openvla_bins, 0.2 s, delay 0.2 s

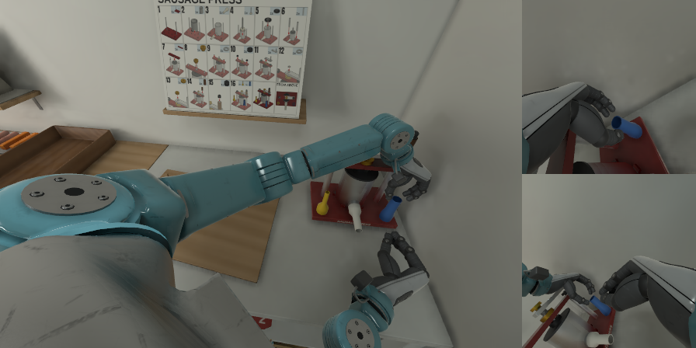R 280 138 446, 21 -61 76, 98 15 -15, 0, tips 14 42 123, 22 50 125, 4 50 125. L 378 58 573, 1 72 69, -100 5 -4, 37, tips 15 -21 124, 24 -72 125, 6 -73 125. Base. Head 47 42. Camera 553, 0 -74 -67

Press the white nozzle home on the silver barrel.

128 128 128 128 128 128 126 128 116 128 127 141 127 128 141 127 105 124 116 128 128 128 107 128 128 128 128 128 128 128 128 128 128 128 128 128 128
